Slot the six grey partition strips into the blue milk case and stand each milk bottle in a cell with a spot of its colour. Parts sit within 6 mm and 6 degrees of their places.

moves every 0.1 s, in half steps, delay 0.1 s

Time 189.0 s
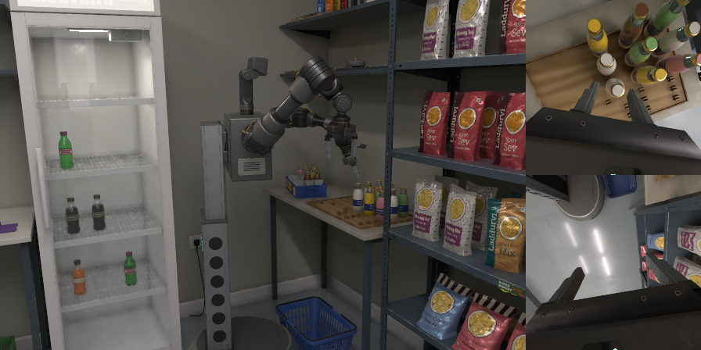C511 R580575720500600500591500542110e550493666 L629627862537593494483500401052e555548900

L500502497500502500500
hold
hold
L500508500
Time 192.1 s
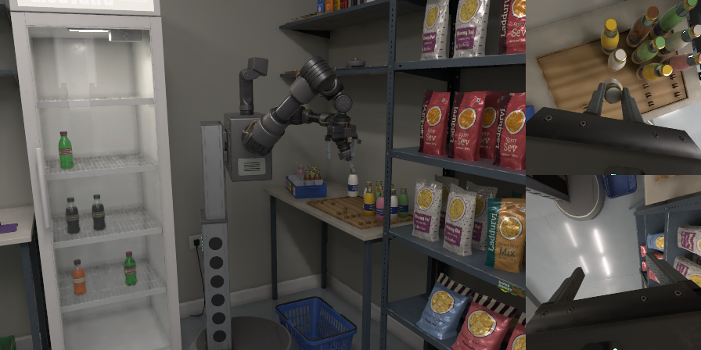C511 R580575720500600500591500542110e550493666 L621618878537593496491500400029e542543913

L442460628500482500500
L442460628500480500500
L442464628500480500500e418490550
L442470628501480498500e420492544
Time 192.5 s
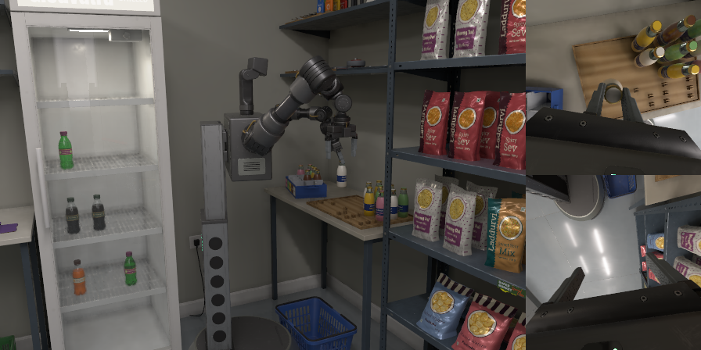C511 R580575720500600500591500542110e550493666 L610611903537593501504499400029e526541925

L440474629501480498500e421498539
L439480631500480500500e428504532
L439484631500480500500e434506527
L442496623500480500500e442512523
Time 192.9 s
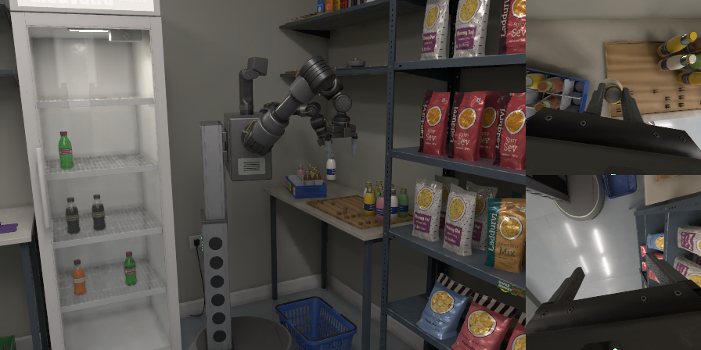C511 R580575720500600500591500542110e550493666 L598606928537593506517499401029e511541932

L448514612502482501500e450516519
L459530586502486501500e466520513
L475532553e480516508
L487520525500496500500e488508504
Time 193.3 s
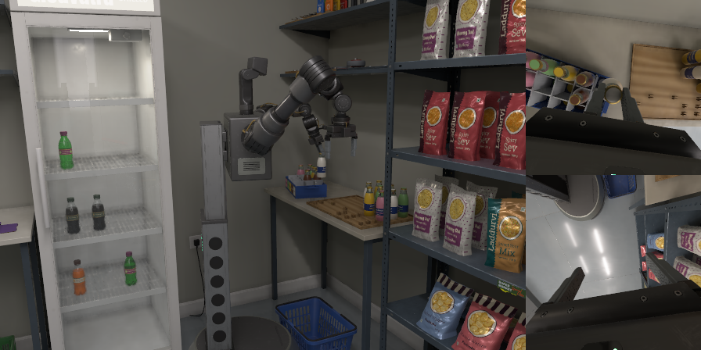C511 R580575720500600500591500542110e550493666 L589610949536593510528500404029e504545935

L497508508
hold
L501494496
hold
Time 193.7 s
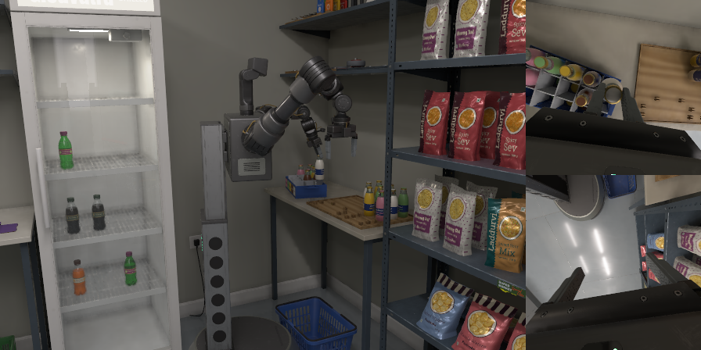C511 R580575720500600500591500542110e549493666 L588612951535593510529500404029e504545935

hold
hold
L498506499
L500514497
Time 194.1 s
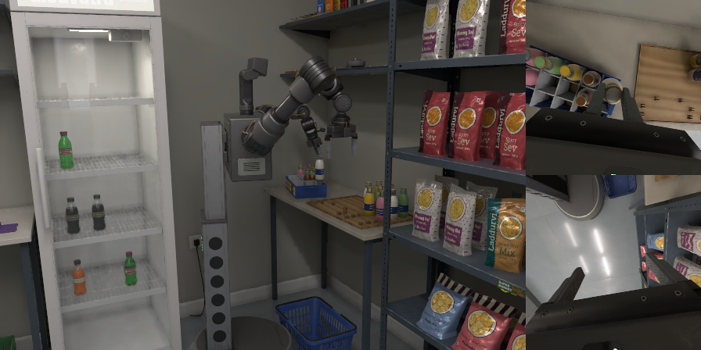C511 R580575720500600500591500542110e549493666 L588612951536593510529500404029e504545935

L498526499
L498534499
L498542499
L498546499
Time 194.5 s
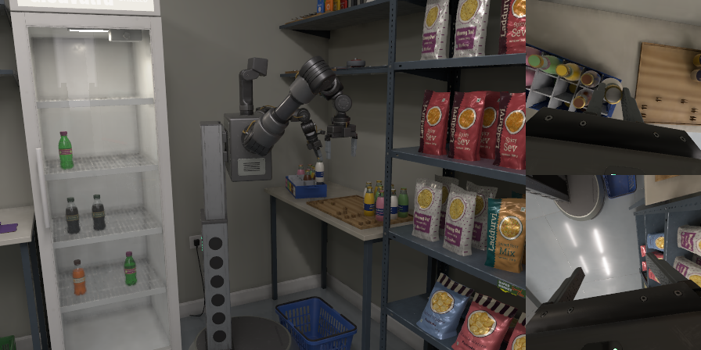C511 R580575720500600500591500542110e549493666 L588618951536593510529500404029e504548935

L498556499
L498564499
L498562499
L498554499
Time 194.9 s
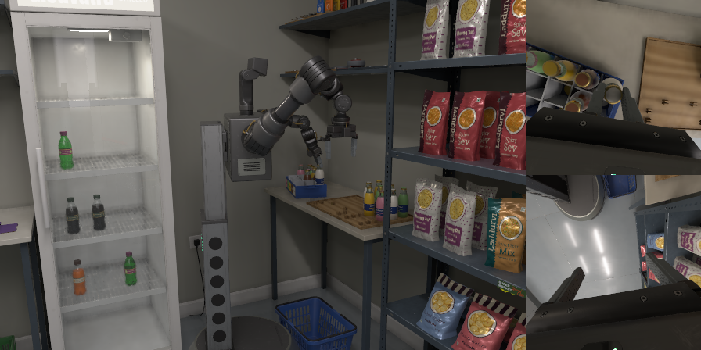C511 R580575720500600500591500542110e549493666 L588630951536593511529500404029e504552935

L498538499
L498520499
L500506497
hold
